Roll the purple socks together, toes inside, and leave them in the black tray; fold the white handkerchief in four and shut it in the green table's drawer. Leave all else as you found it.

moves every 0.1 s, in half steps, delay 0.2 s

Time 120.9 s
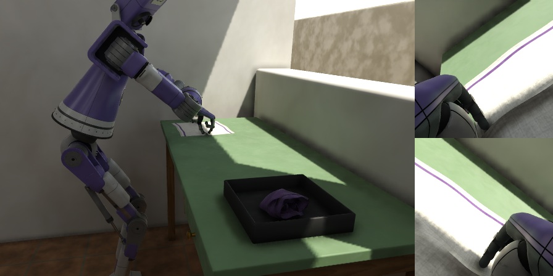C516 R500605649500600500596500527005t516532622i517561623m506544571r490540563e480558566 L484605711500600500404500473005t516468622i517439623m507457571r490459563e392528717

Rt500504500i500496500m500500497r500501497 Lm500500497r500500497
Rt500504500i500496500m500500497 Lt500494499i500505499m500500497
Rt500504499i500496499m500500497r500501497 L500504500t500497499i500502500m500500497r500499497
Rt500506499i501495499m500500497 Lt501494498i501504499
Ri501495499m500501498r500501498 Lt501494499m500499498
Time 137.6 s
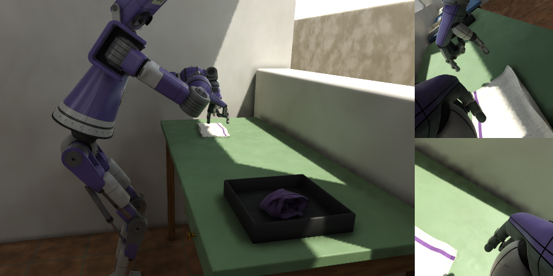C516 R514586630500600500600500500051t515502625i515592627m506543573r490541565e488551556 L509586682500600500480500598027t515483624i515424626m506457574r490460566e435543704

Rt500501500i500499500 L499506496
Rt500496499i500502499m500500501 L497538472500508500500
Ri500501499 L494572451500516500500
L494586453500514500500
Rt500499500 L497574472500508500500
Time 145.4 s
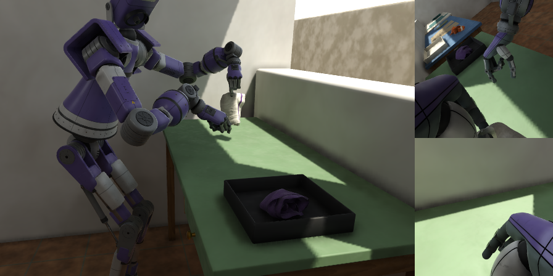C516 R515583569526582551588500453031t515515625i515579626m506543574r490540566e444561492 L530552621500600500497500600000t515460622i516445623m506455563r490457556e477534681

B501489413
B502488413
B502488412
B502488413
B502489416
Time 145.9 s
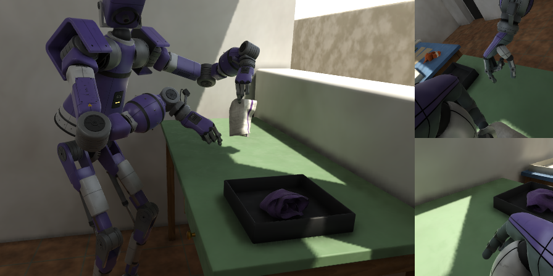C516 R504583529540582540570500429031t515515625i515579626m506543574r490540566e413561477 L534552574500600500528500596000t515460622i516445623m506455563r490457556e501534647

B502490419
B501490423
B501491430
R500500500 B501491434
B501492440
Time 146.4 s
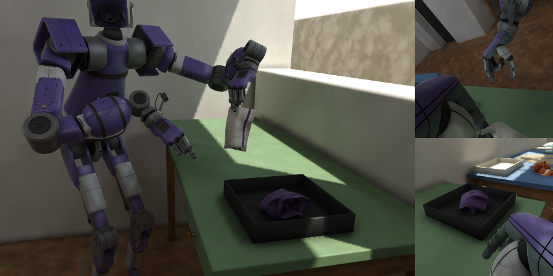C516 R482583495551582527546501411031t515515625i515579626m506543574r490540566e380561472 L524552529500600500555500584000t515460622i516445623m506455563r490457556e515534609

B501493447
B501494454
B501495462
B501496470
B501498479
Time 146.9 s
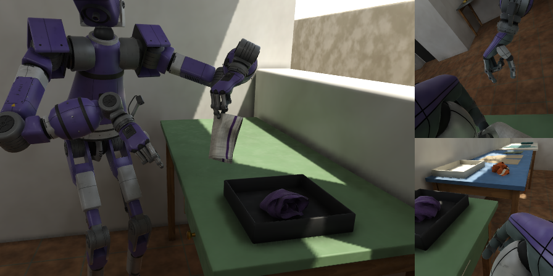C516 R462583476555582516527500404031t515515625i515579626m506543574r490540566e357561475 L509552501500600500571500571000t516460622i516445623m506455563r490457556e517534581

B501499487
hold
hold
hold
hold
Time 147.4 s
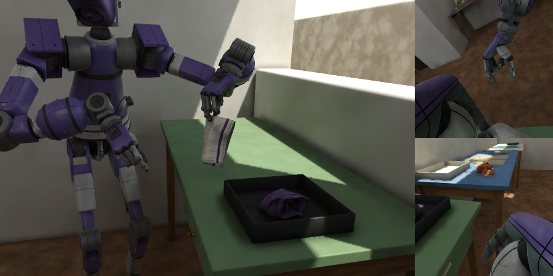C516 R454583471556582512520500402031t515515625i515579626m506543574r490540566e350561477 L504552492500600500576500565000t516460622i516445623m506455563r490457556e516534572

hold
hold
hold
hold
hold
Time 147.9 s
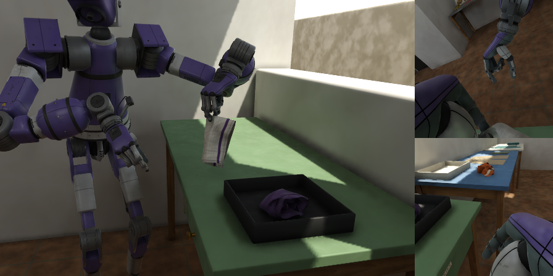C516 R454583471556582512520500402031t515515625i515579626m506543574r490540566e350561477 L504552492500600500575500566000t516460622i516445623m506455563r490457556e517534572

hold
hold
hold
hold
hold
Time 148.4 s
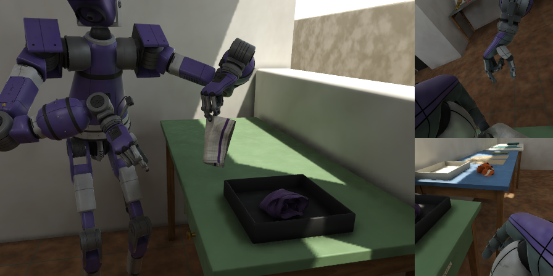C516 R454583471556582512520500402031t515515625i515579626m506543574r490540566e350561477 L504552492500600500575500566000t516460622i516445623m506455563r490457556e516534572

hold
hold
hold
hold
hold
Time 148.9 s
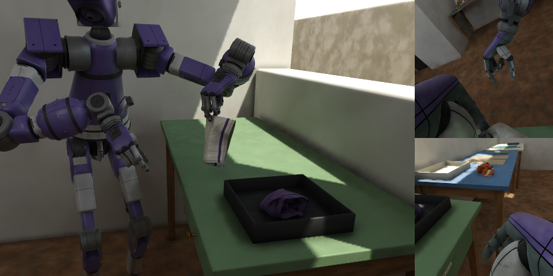C516 R454583471556582512520500402031t515515625i515579626m506543574r490540566e350561477 L504552492500600500575500566000t516460622i516445623m506455563r490457556e516534572

hold
hold
R504544485502500492500 L495500488500484500500
R510588468503500486500 L492500475500470500500
R511612457503500482500e473524532 L489500470500462500500
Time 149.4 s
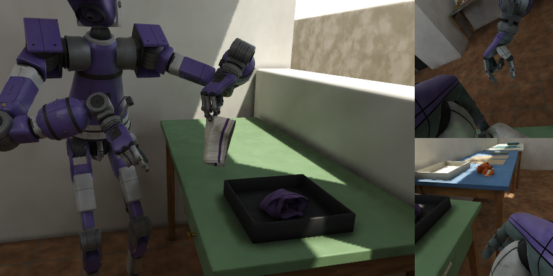C516 R454583471556582512520500402031t515515625i515579626m506543574r490540566e350561477 L504552492500600500575500566000t516460622i516445623m506455563r490457556e516534572

R511612455503500480500e484524531 L490500468500460500500
R512610460503500480500e496528532 L489500470498460500500
R515610465503500482500e513532536 L489500470498462500500
R522598477502500486500e532532537 L489498470500462500500
R530590489e546532537 L490500468500462502500
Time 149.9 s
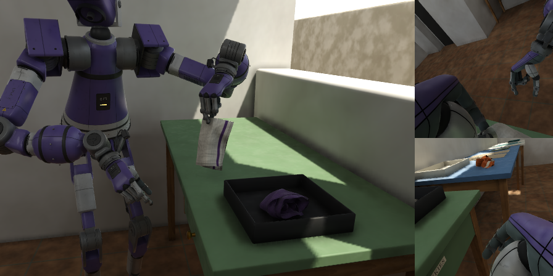C516 R458608462567573514520501402031t515515625i515579626m506543574r490540566e345567484 L501552485500600500551499586000t515460622i516445623m506455563r490457556e516535571

R539582500e558532538 L491502471498460501500
R542572507e563528537 L491500471498460500500
R529544507e543516526 L489498470500460500500
Re516506510 L490500468500462500500
L487500470500462500500
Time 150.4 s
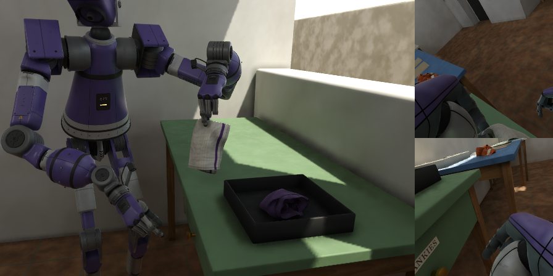C516 R466630459571569515521500402031t515515625i515579626m506543574r490540566e357575493 L499552478500600500519500598000t515460622i516445623m506455563r490457556e515536567

L489500472500464500500
L494500482500476500500
R500500500500500498500
L500500500
hold
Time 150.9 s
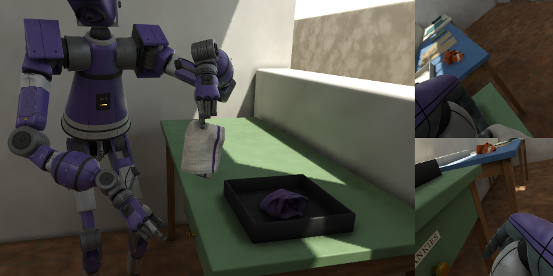C516 R467632459571569515520500402031t515515625i515579626m506543574r490540566e359575494 L496552471500600500489500599000t515460622i516445623m506455563r490457556e513537559

hold
hold
hold
hold
hold
